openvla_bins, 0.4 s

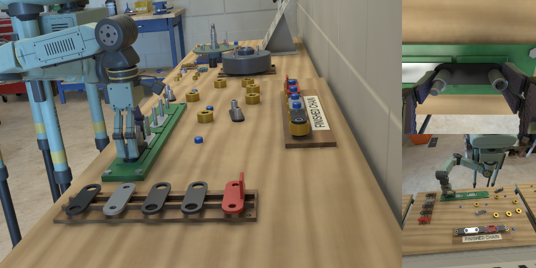R -148 22 997, 10 94 33, -14 35 -93, 94. Base. Camera 380, -9 -94 -33

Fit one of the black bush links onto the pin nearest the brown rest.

128 128 128 127 128 130 229 128 128 128
